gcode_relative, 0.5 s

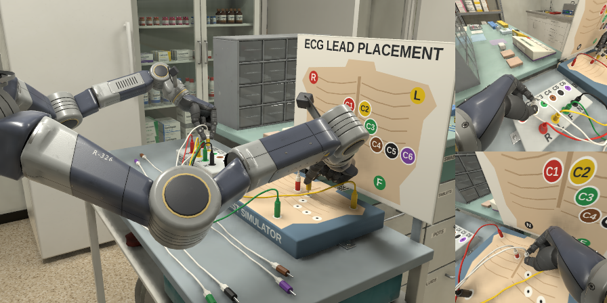R 692 -205 86, -11 61 -78, 98 18 0, 0, tips 14 35 126, 16 56 127, 7 44 67, -10 42 60, -21 40 54. L 654 210 85, -15 -57 -81, -97 26 0, 0, tips 14 -36 125, 16 -58 126, 7 -45 63, -10 -43 55, -22 -42 51. Base. Camera 108 -844 422, 48 82 -31, 86 -51 -1

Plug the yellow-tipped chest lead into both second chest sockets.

T1 G91 G1 X-0.5 Y0.4 Z-4.2
T2 G91 G1 X0.0 Y0.1 Z-4.4 A0.0 B0.0 C0.0 S0.0
